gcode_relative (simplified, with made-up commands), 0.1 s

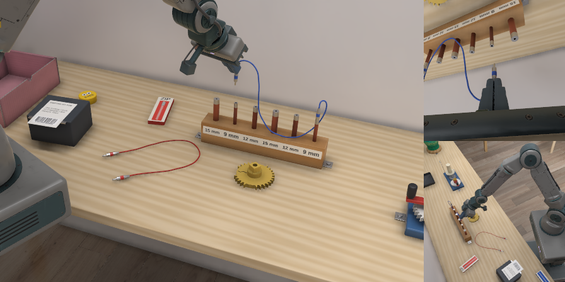R 643 -109 220, 64 5 -77, -9 100 -1, 0. Base. Camera -204 -803 756, 62 55 -56, 68 -74 2

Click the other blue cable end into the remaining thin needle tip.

G91 G1 X1.4 Y-0.3 Z-11.2 A-0.1 B-0.5 C0.3 S0.0
